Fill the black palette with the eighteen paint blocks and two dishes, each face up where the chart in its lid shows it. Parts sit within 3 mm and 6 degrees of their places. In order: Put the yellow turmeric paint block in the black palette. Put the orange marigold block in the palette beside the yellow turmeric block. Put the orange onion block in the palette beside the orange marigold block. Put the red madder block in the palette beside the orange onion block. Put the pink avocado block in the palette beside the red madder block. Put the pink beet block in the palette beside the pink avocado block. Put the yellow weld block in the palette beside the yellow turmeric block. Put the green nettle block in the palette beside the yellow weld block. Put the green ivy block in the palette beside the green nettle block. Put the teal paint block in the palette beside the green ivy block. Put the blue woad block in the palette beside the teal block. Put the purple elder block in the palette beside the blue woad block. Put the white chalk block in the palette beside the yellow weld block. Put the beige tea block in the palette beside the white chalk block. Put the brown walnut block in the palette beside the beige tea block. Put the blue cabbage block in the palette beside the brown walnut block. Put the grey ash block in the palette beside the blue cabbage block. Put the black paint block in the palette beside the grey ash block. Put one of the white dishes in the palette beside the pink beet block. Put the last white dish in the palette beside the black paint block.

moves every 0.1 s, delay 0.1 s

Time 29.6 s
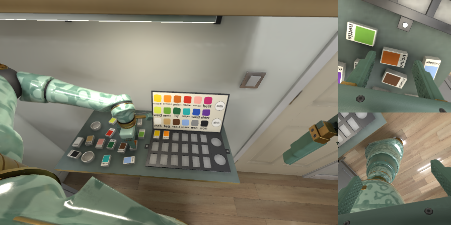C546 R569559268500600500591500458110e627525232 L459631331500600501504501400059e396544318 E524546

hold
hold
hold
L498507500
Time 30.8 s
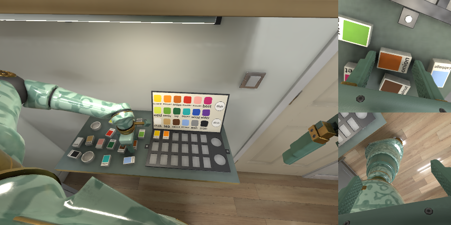C546 R569559268500600500591500458110e627525232 L457639331500600500504500400059e396548317 E524546

L500500500500500500460
L500499500500500500460
L500499500500500500490
L500499500500500500490
L500500500500500500490
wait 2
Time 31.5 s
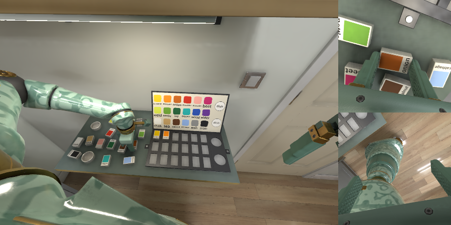C546 R569559268500600500591500458110e627525232 L457639331500600500504500400047e396548317 E524546

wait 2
L499492499
L500484500
L504477501
L509473502500501500500
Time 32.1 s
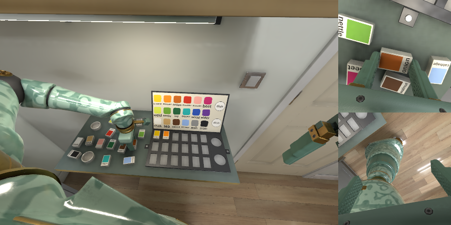C546 R569559268500600500591500458110e627525232 L457636331500600500504500400047e395547316 E524546

L520477504500502500500
L532486508500502500500e526495520
L545494511500502500500e540496528
L553498513500503500500
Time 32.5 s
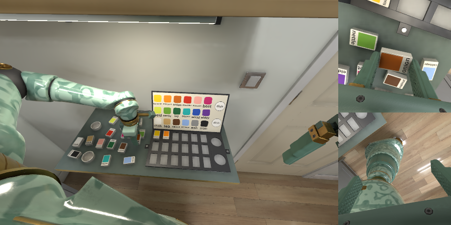C546 R569559268500600500591499458110e627525232 L465627333500600500502500400047e400544320 E524546

L556500513500503499500
L556500513501503499500
L554500512501503499500
L552500513501503499500
